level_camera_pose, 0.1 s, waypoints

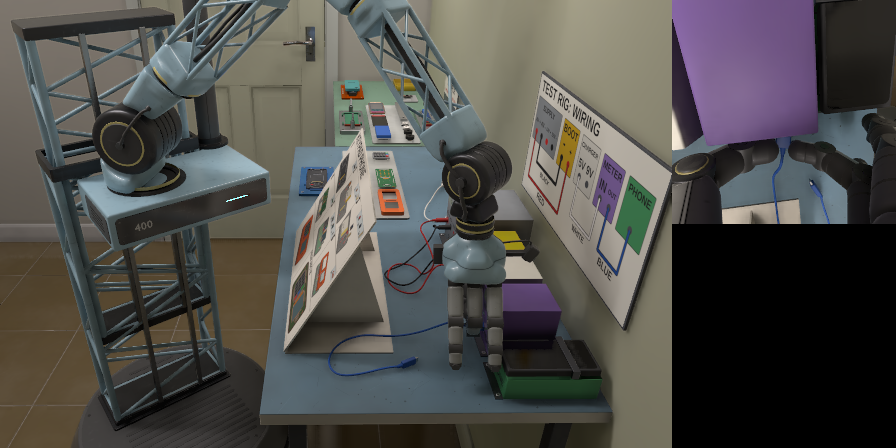R 237 628 773, 7 100 -7, -14 -6 -99, 9, tips 0 -18 158, 30 97 176, 0 15 160, -30 95 176. Base. Camera 683, 0 49 87, 100 -1 0
R559657443507600493486494401009t500500500i500500500m500500500r500500500 B500500500

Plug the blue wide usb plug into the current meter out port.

R560657443507600493485494401000t500509495m500487493r500501500
